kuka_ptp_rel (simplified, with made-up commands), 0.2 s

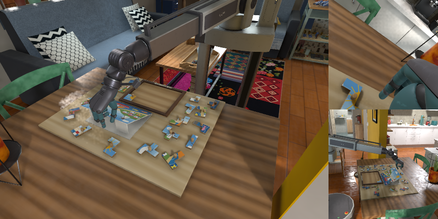R joints 23 83 251 4 -45 -8, 833 -307 110, 0 0 -100, 95 -30 0, 7, tips 15 30 122, 15 66 123, 6 36 87, -9 31 78, -19 32 70. Torso joints 702. Base. Camera 1240 93 596, -72 -31 -63, -39 92 0

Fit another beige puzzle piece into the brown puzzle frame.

PTP_REL {A1 -1.38, A2 -1.17, A3 10.1, A4 -2.69, A5 0.96, A6 4.68}
GRIP(6.9)
